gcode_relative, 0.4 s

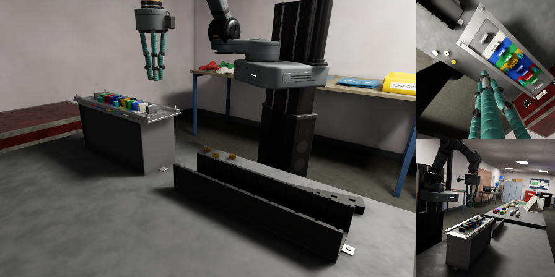R 507 64 282, -1 0 -100, 94 35 -1, 23. Base. Camera 679 959 408, -35 -86 -36, -93 37 2

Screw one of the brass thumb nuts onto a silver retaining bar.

G91 G1 X53.6 Y-77.4 Z0.0 A0.0 B0.0 C0.0 S0.4
